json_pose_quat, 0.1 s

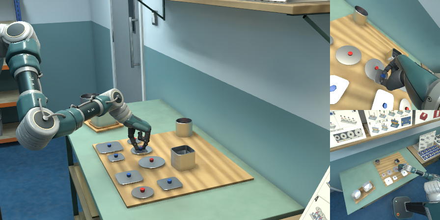R 142 -533 913, 0 1 -100, 32 -95 -1, 3, tips 15 34 124, 16 59 125, 7 45 63, -10 42 56, -22 42 51. Base. Camera -1221 -682 1510, 95 4 -32, 3 -100 -2
{"arm": {"position": [0.142, -0.533, 0.913], "rotation": [0.004, -0.987, -0.163, -0.001], "gripper": 0.003, "thumb": [0.015, 0.034, 0.124], "index": [0.016, 0.059, 0.125], "middle": [0.007, 0.045, 0.063], "ring": [-0.010, 0.042, 0.056], "little": [-0.022, 0.042, 0.051]}, "base": [0.000, 0.000, 0.000]}

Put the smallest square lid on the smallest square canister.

{"arm": {"position": [0.144, -0.583, 0.925], "rotation": [0.001, -0.984, -0.176, 0.000], "gripper": 0.000, "thumb": [0.016, 0.044, 0.121], "index": [0.017, 0.049, 0.122], "ring": [-0.011, 0.042, 0.057], "little": [-0.022, 0.042, 0.050]}}
